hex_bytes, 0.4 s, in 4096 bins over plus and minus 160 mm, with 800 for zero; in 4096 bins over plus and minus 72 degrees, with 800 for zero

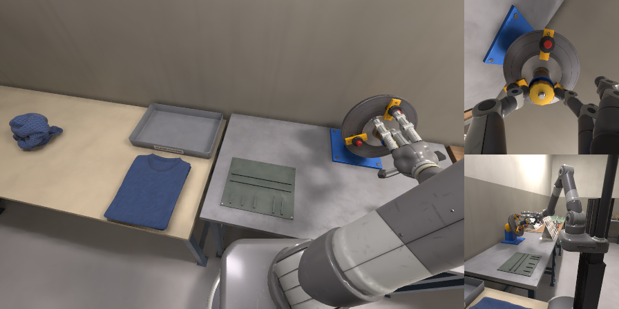R 569 577 470, 19 42 89, -49 -74 46, 45, tips 0 -35 175, 30 106 170, 0 33 178, -30 105 171. Base. Head 0 54. Camera 1694, 0 81 59, 100 0 0

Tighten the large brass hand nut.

800800800800800800B628007C080C8008167EE80086D81780080D7ED800800800800800
